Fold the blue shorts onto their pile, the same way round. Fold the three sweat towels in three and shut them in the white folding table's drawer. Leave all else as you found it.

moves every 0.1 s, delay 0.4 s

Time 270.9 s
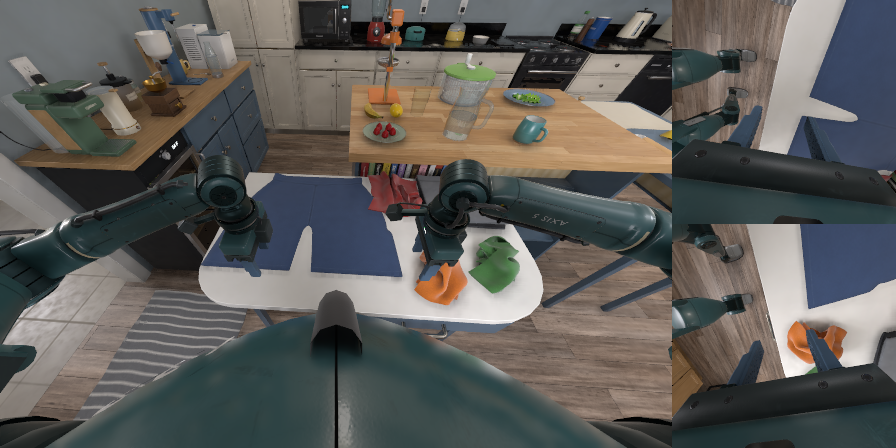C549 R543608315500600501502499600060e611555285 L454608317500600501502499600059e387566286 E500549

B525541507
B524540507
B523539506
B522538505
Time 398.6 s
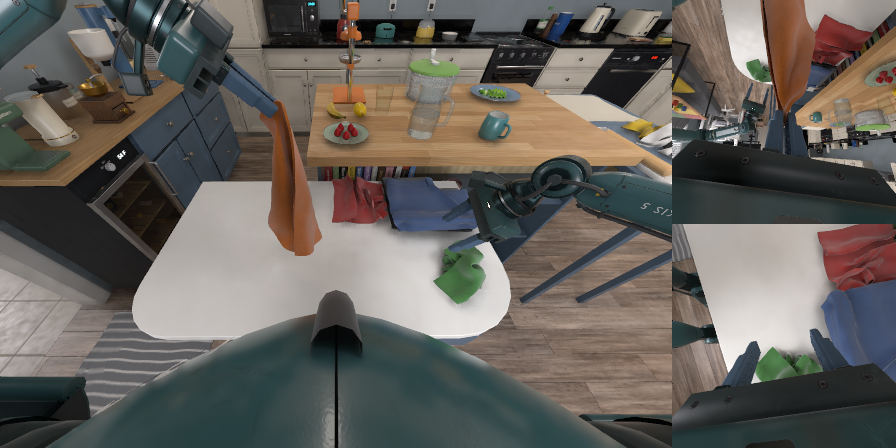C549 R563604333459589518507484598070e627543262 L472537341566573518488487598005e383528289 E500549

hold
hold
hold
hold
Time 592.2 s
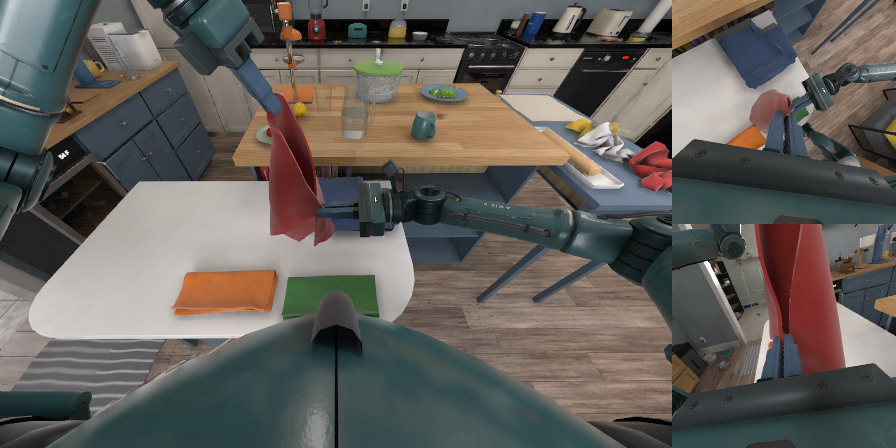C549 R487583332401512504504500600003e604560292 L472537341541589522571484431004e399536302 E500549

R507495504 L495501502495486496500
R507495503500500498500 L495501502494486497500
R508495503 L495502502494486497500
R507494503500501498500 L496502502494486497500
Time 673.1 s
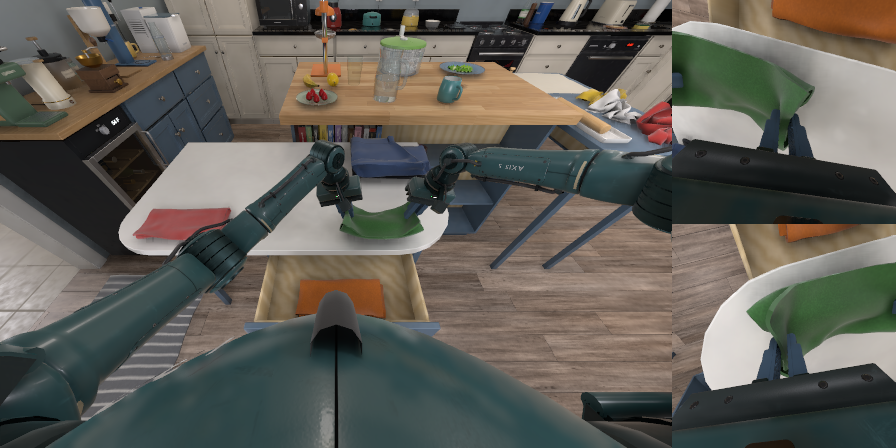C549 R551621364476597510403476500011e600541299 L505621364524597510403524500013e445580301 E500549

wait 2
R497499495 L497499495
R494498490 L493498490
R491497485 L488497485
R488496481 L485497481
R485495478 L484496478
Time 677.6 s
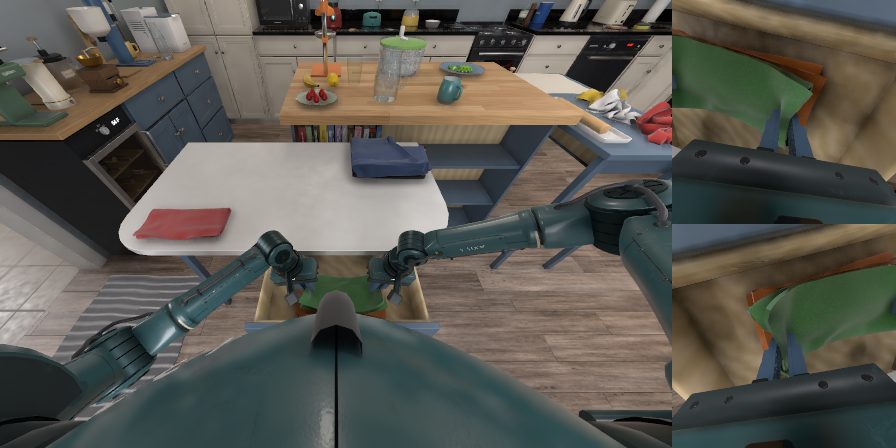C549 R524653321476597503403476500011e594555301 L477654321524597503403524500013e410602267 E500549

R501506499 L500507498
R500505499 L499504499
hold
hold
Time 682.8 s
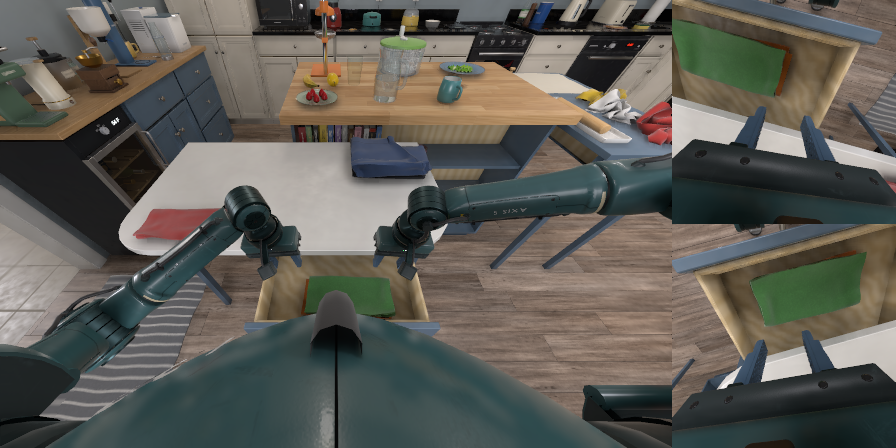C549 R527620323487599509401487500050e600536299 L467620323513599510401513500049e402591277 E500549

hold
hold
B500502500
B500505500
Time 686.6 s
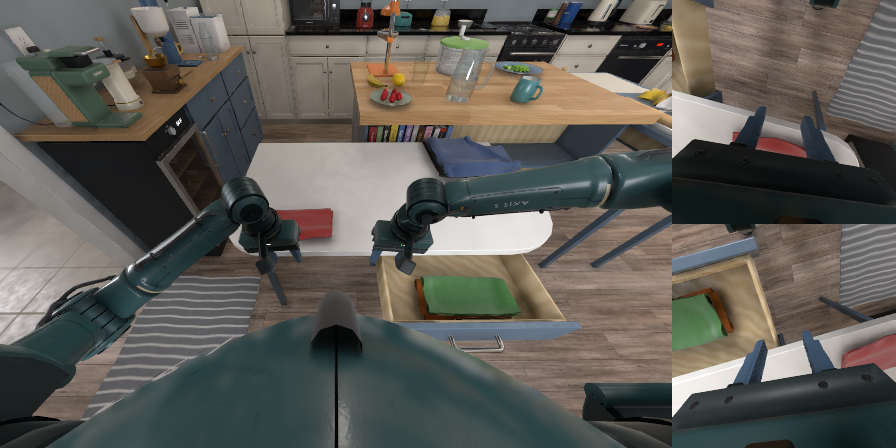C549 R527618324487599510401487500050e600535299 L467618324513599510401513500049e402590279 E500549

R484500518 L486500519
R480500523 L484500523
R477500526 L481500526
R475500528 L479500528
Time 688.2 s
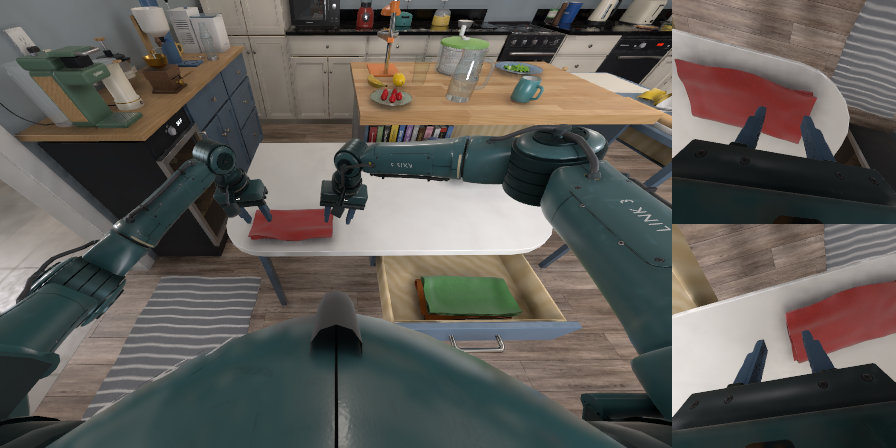C549 R496619359486599510401486499050e563543313 L441619358514599510401514499049e400580287 E500549

R497504505
hold
L500500500
L500500500500499500500
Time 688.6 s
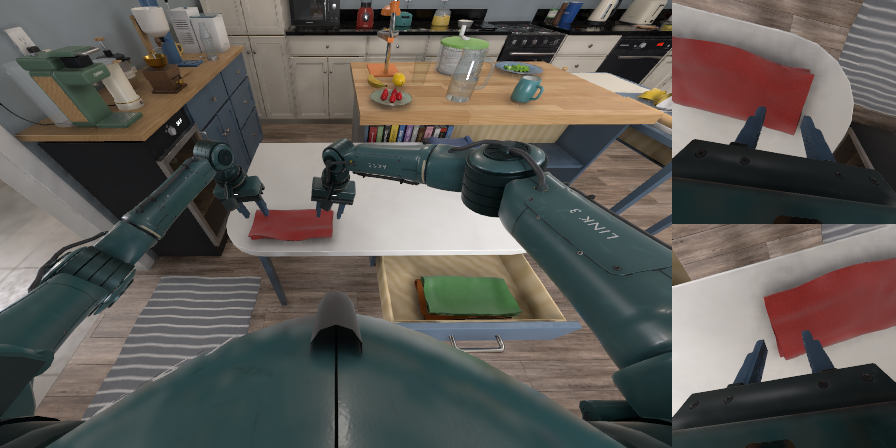C549 R491623367486599510401486499050e552548313 L437623366514598510401514500049e403578291 E500549

hold
L500500500
L500501500
R500503501 L500503500
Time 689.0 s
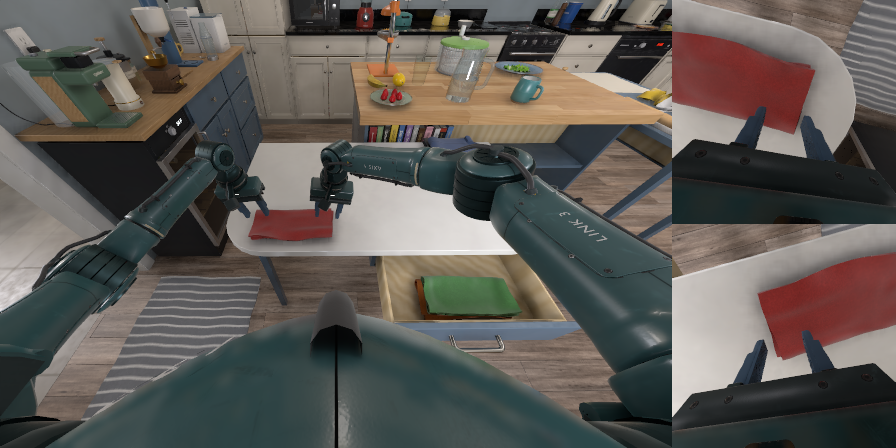C549 R490624368486598511401486499050e550549313 L437624367514598511401514500049e403578291 E500549

R500506501 L499506501
R500509501 L499509501
R500511501 L499512501
R500513501 L500514500
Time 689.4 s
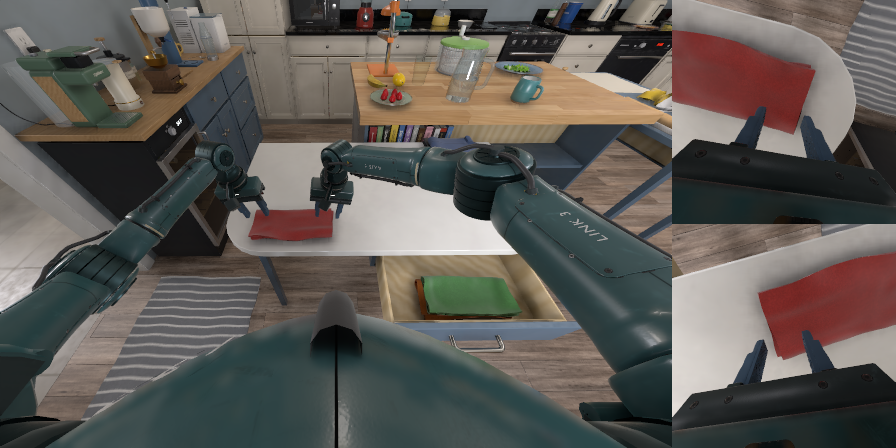C549 R490624368486598511401486499050e550549313 L437624367514598511401514499049e403578291 E500549

R499513501 L499515501
R500512501 L499514501
R500511501 L500511501
R500508501 L500508500
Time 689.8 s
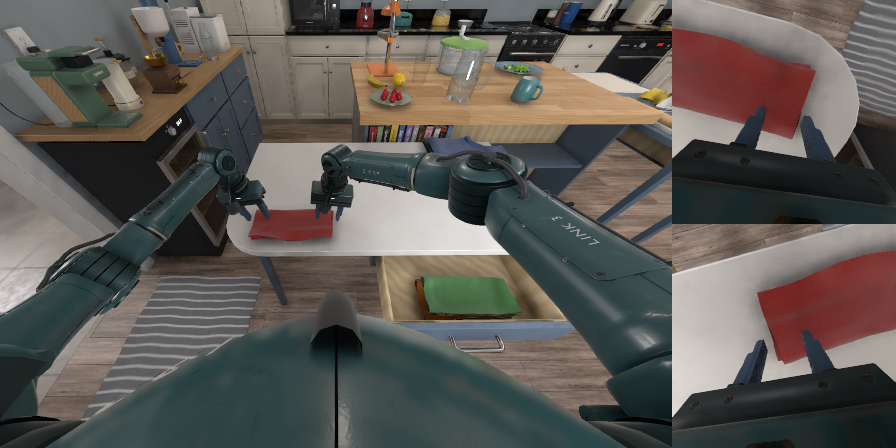C549 R490629369486598511401486499050e548552312 L436629367514598511401514499049e404580291 E500549

R500505501 L500505500
R500503500 L499503500
R500503500500500500495 L500502500500500500493
R499503500 L501502500
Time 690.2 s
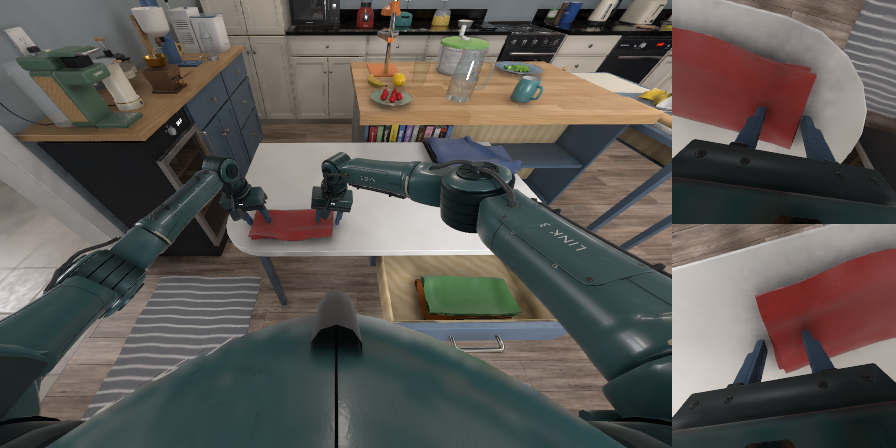C549 R490633369486598511401486499050e546555312 L436634368514598511401514499049e405581290 E500549

R498503500499500501491 L502502500500500499490
R498503500499500502493 L501502501
R498503500500500502490 L501502501500500498493
R498502500500500502495 L502502500500500498500
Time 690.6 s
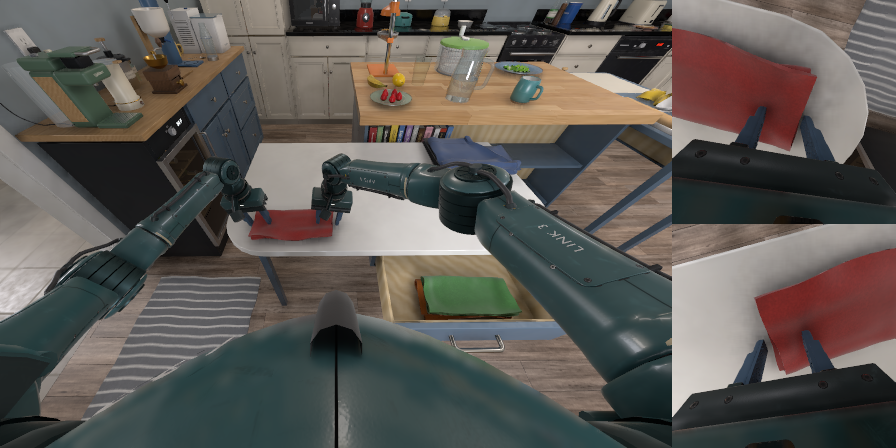C549 R489633370486598511401486499045e546555312 L436634368514598511401514499045e405581290 E500549

R500503500500500501497 L501502500499500498495
R498502500500500502500 L502502500499500498500
R497502500500500502490 L501502500500500497494
R498502500499500502500 L502502500500500497500
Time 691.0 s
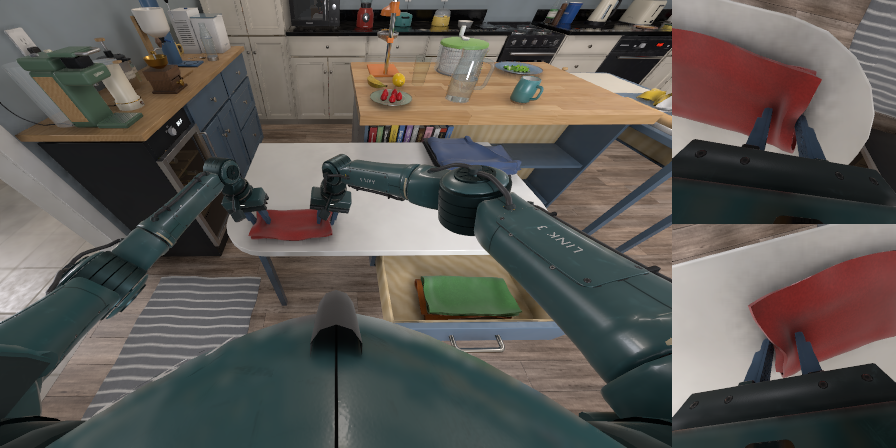C549 R488633370482598511402482499033e546556312 L438634368517598511402518499033e406582290 E500549

R499503500499500502490 L501502500500499498490
R498502500500500502490 L502501500499500498490
R498502500500500502492 L501502500499500499491
R498502500500500501492 L502502500500500499491
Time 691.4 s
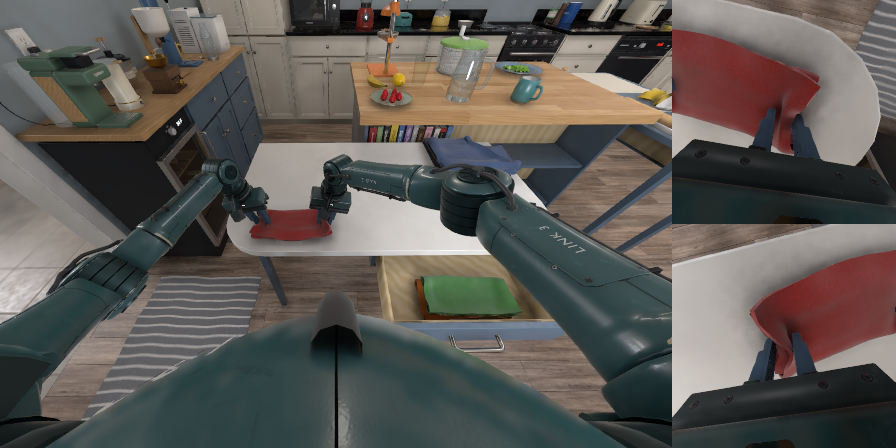C549 R487633370479597511402479499024e547556312 L439634368521597511402521500024e406582290 E500549

R499503500499501500493 L501503500500499500493
R499503500499500499493 L501504500500500501493
R499503500500500499494 L500504500499500501494
R499503500500500500494
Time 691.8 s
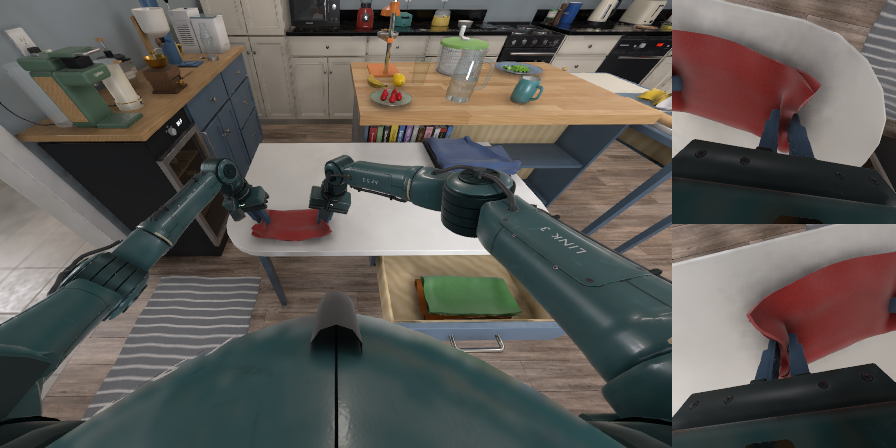C549 R485633370475596511403475498013e547556312 L440634368524596511403524499013e406582290 E500549

R500503500500500500494
L500504500500500500500
hold
hold
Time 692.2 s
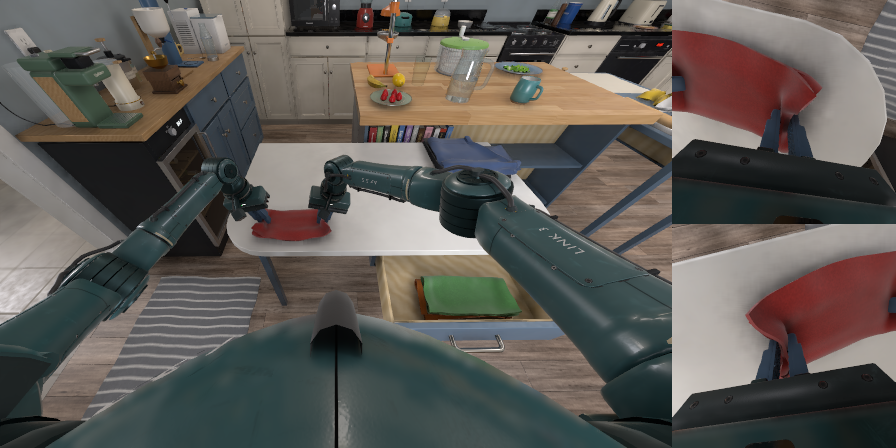C549 R485633370476596511403476499012e547557312 L441633368524596511403524499012e406582290 E500549

R500503499499500499500
hold
hold
hold
R500499499 L500501500
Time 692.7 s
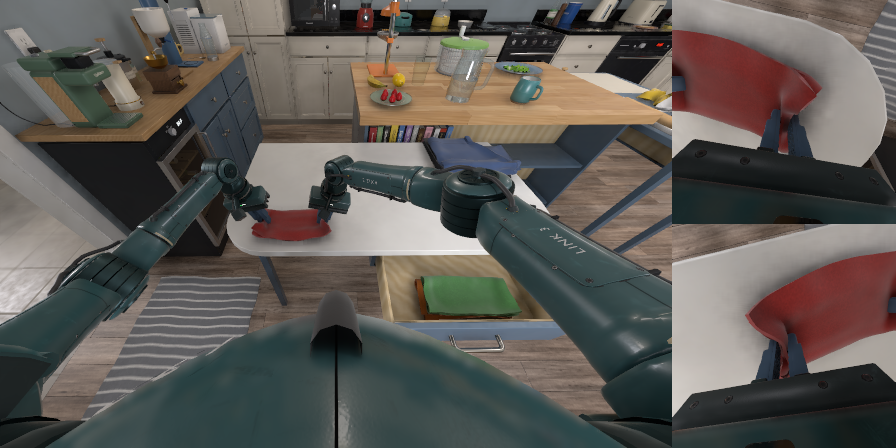C549 R485633370475596511403475499012e547557312 L441633368524596511403524499012e406582290 E500549

R501495499 L500497499
R502490499 L500491499
R503486498 L500486499
R504483497 L501482499
R506483496 L503482497
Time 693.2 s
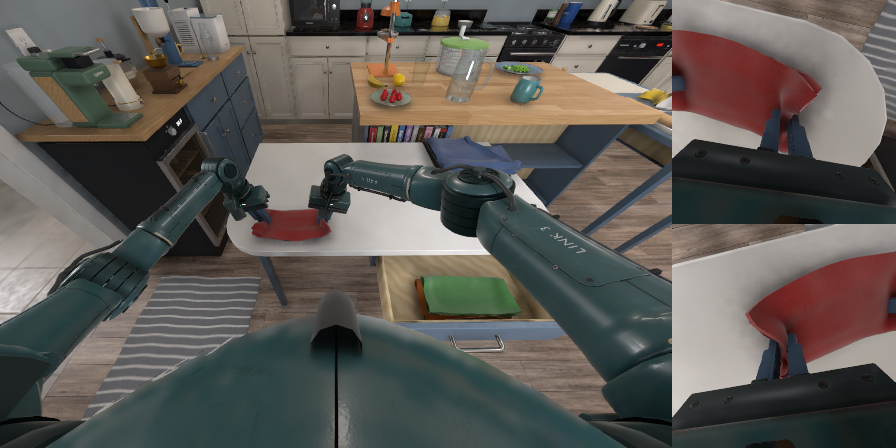C549 R485632369476596510403476499011e547556312 L441633368524596511403524499012e406582290 E500549

R509483496 L506483496
R512485494 L508483495
R514485493 L510484494
R514487493 L511485494
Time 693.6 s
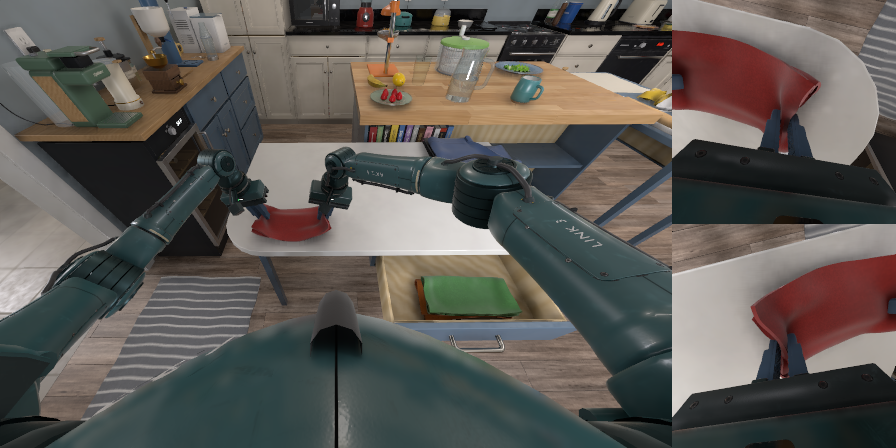C549 R487625368476596510403476499011e552552313 L442626367524596511403524499012e405581290 E500549

R513488494e515487501 L510487494
R511491495 L509489495e498496502
R509493496 L506493496
R506496497 L503495498
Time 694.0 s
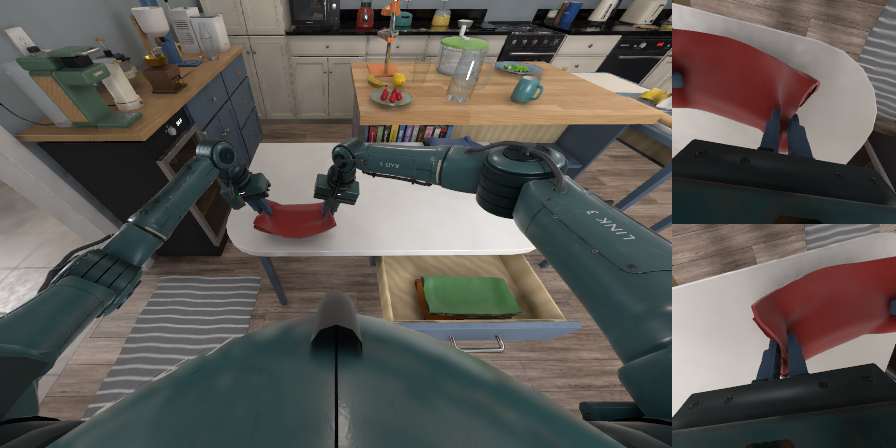C549 R491619365475596510403475499011e561547313 L446619365524596511403524499012e404580291 E500549

R504498499 L501498498
L500499499
R502500501
hold
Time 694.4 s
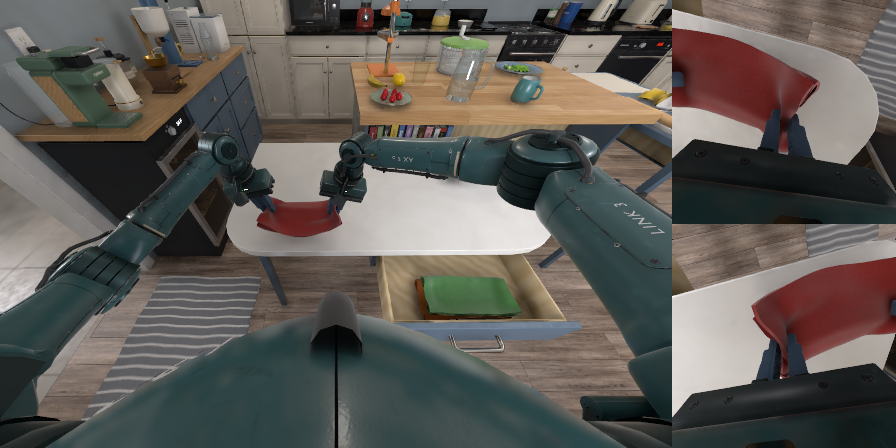C549 R494616363475596510403475499011e565544313 L449616363524596511403524499012e404579291 E500549

hold
B500499500
B500495500
B500491500
B500487500
B500484500
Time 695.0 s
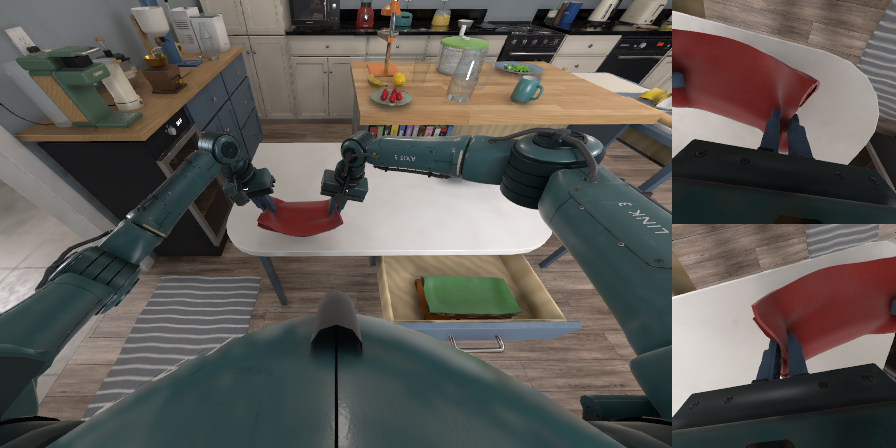C549 R495616363475596510403475499011e566544313 L449615363524596511403525499012e404579291 E500549

B499480500
B499477500
B499474500
B500471500
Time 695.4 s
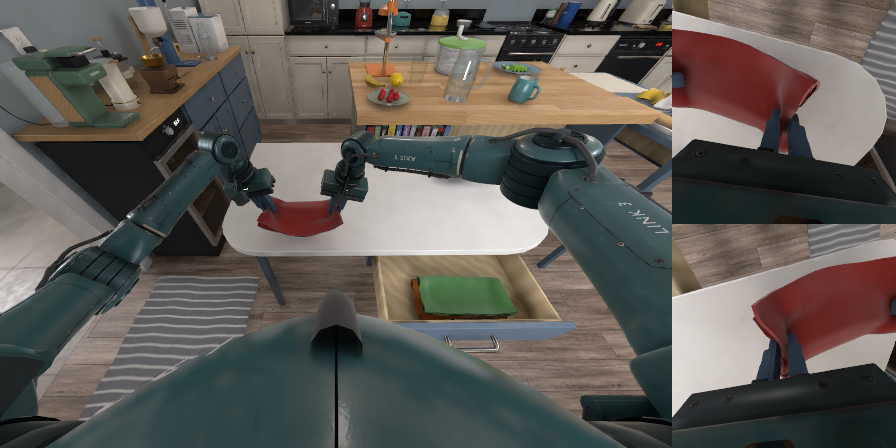C549 R495616363475596510403475499011e565544313 L449615363524596511403525499012e403579291 E500549

B500469500
B500466501
B499465501
B499463500
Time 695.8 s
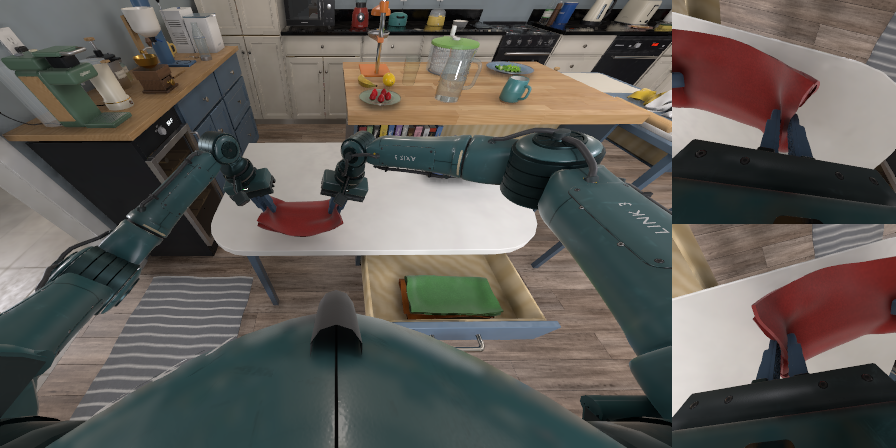C549 R495616363475596510403475499011e566544313 L449615363524596511403525499012e404579291 E500549

B499462500
B500460500
B499460500
B499460500
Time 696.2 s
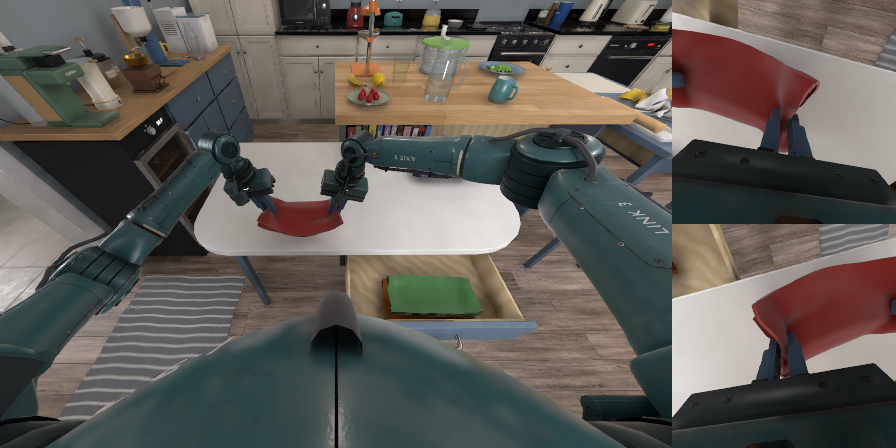C549 R495616363475596510403475499011e564544313 L449615363524596511403525499012e402579291 E500549

B499460500
B500460500
B500461500
B499462501
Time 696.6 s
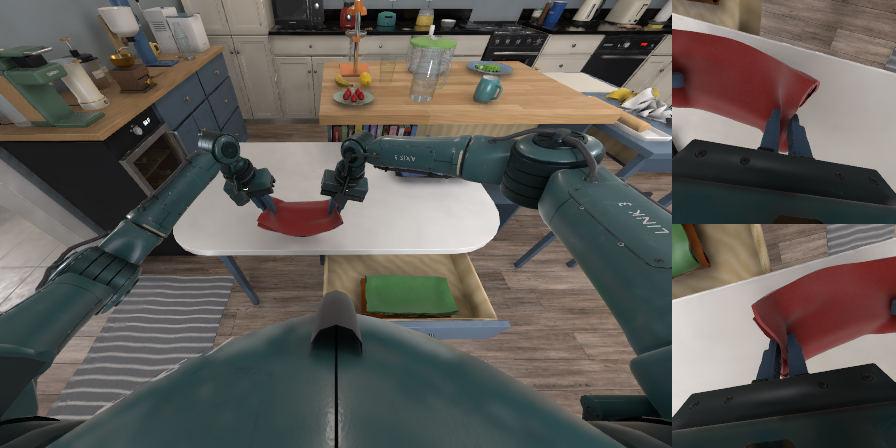C549 R495616363475596510403475499011e563543313 L449615363524596511403525499012e402579291 E500549

B499463501
B499465500
B500468500
B500470500
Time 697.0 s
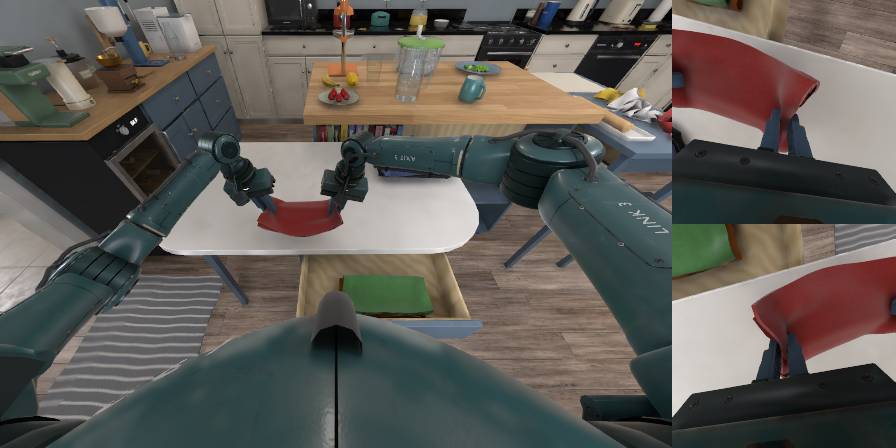C549 R495616363475596510403475499011e565544313 L449615363524596511403525499012e404579291 E500549

B500473500
B499475500
B499478500
B499482500
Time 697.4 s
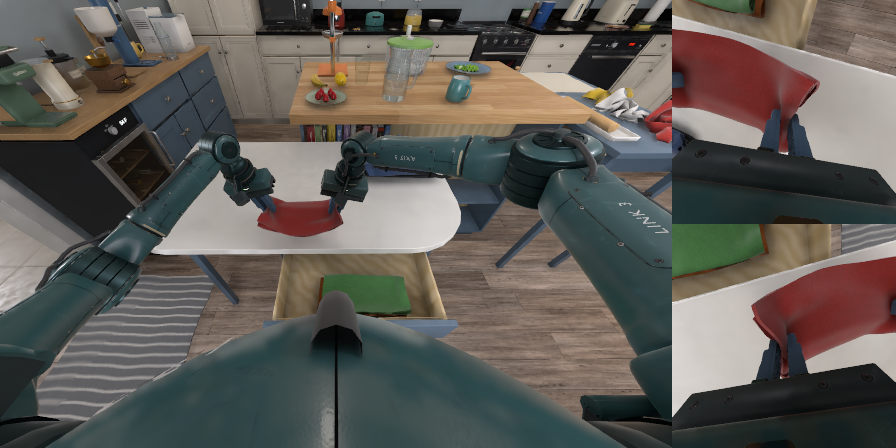C549 R495616363475596510403475499011e564544313 L449615363524596511403525499012e402579291 E500549

B500485500
B500488500
B500492500
hold
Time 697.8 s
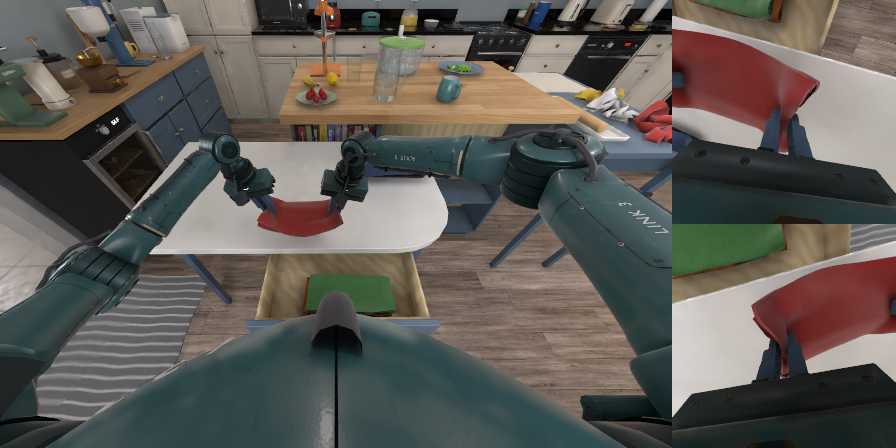C549 R495616363475596510403475499011e565544313 L449615363524596511403524499012e404579291 E500549

hold
R499500500500500500500 L499500500500500500500
R500500500 L500500500
hold
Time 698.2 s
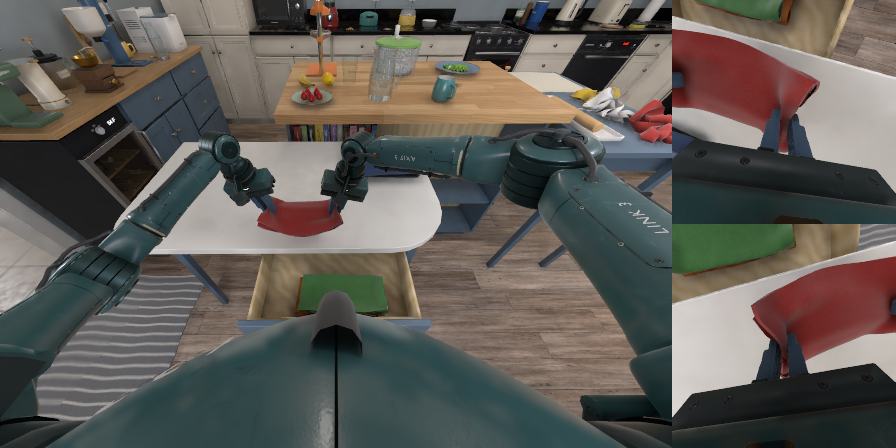C549 R495616363475596510403475499011e565544313 L449615363524596511403524499012e404579291 E500549

hold
hold
R504500496 L503500496
R509500491 L508500490
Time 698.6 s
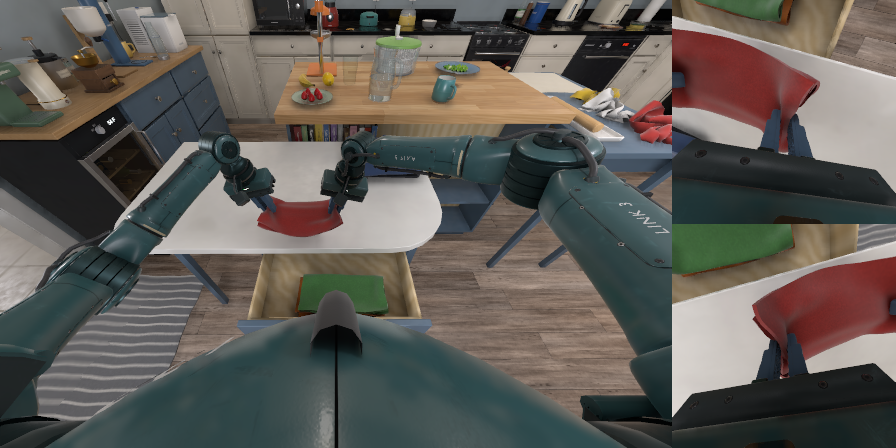C549 R495616363475596510403475499011e566544313 L450615363524596511403525499012e404579291 E500549

R514500485 L512501484
R517500481 L515501481
R519500479500500499500 L518500479
R521500477 L520501476
R522500476 L520501475
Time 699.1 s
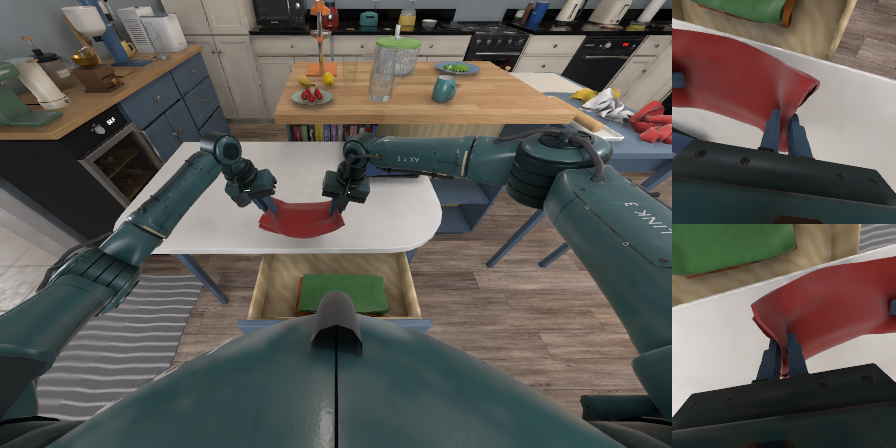C549 R497616361475596510403475499011e570543312 L452615360524596511403525499012e404581290 E500549

R522500475 L520501475
R521501475 L520501475499501501500
R520502475 L519502474
R519502474499500499500 L518503473498500500500
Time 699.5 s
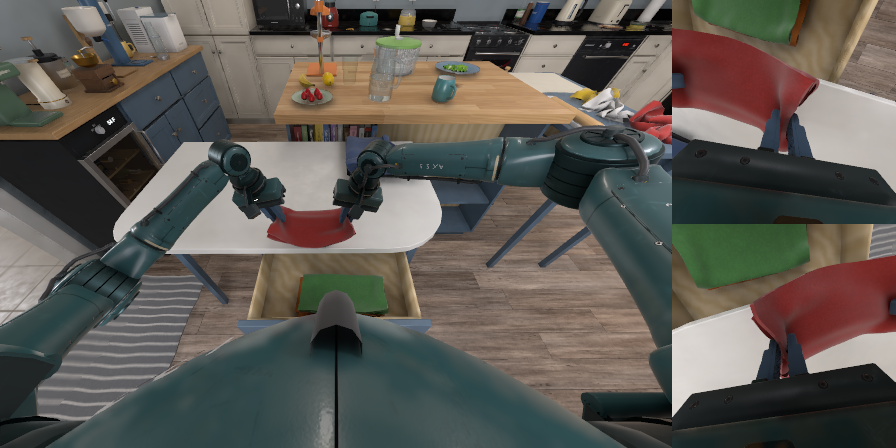C549 R505616352475596510403475499011e582540309 L460616351524596511403525499012e404584286 E500549

R518503474498500499500 L516504472498500500500
R516505473497500499500 L514505471497501500500
R515506472497499499500e516496490 L513506471496501500500
R514507472497499499500 L512508473496501500500
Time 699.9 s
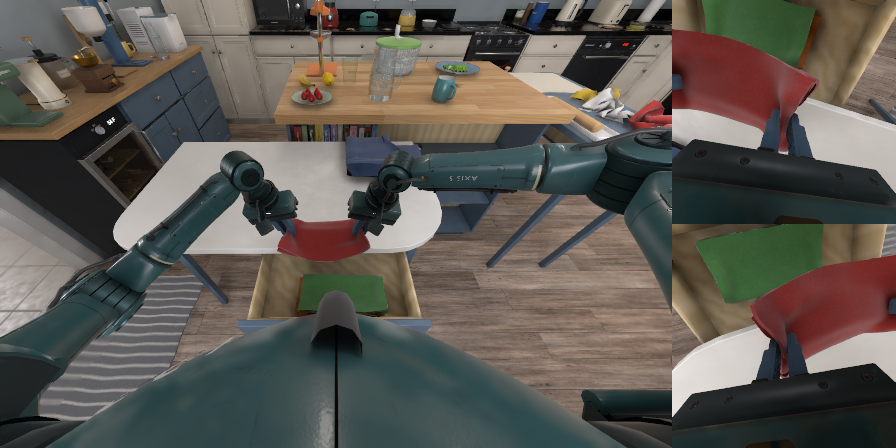C549 R512616342475596510403475499011e590539305 L467616342524597511403524500012e405587285 E500549

R513509475497499499500 L511510475497501500500
R510515480497500499500 L508515480
R507520486498500499500 L506521486498500501500
R505526492 L503526492
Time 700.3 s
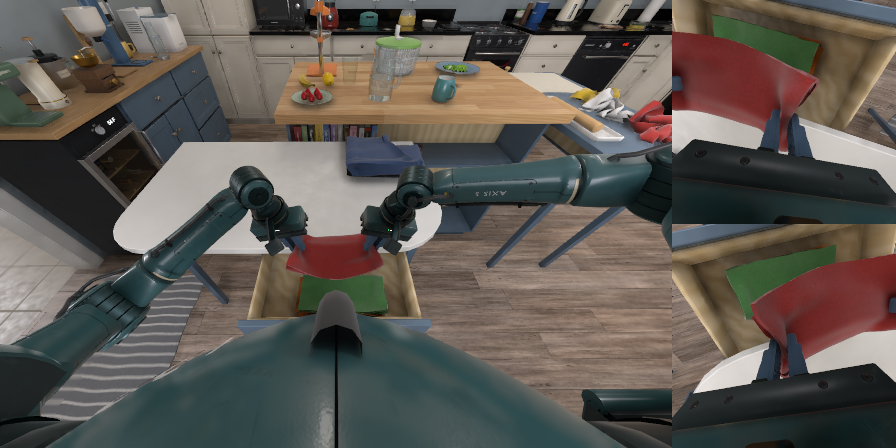C549 R519618331475597507403475499011e598539301 L473618330524597507403524499012e406590281 E500549

R503530496 L501529497
R501532498 L499532499
R501531500 L498532500
R501529500 L499529500
